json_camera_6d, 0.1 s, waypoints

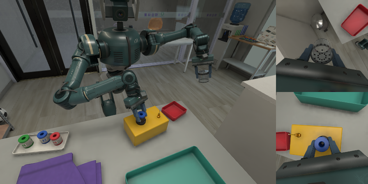R 18 123 645, 28 91 31, -68 41 -60, 40. L 399 -98 788, 24 90 37, -85 1 53, 59. Base. Camera 615, 4 -80 -60
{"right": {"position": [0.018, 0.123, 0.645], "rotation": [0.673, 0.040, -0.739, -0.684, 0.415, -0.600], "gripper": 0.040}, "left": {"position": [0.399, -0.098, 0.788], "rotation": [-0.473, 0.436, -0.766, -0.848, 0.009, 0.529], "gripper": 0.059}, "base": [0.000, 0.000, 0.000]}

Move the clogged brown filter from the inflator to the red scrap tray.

{"right": {"position": [0.018, 0.114, 0.638], "rotation": [0.673, 0.040, -0.739, -0.684, 0.416, -0.600], "gripper": 0.028}, "left": {"position": [0.398, -0.097, 0.788], "rotation": [-0.473, 0.436, -0.766, -0.848, 0.009, 0.529], "gripper": 0.047}, "base": [0.000, 0.000, 0.000]}
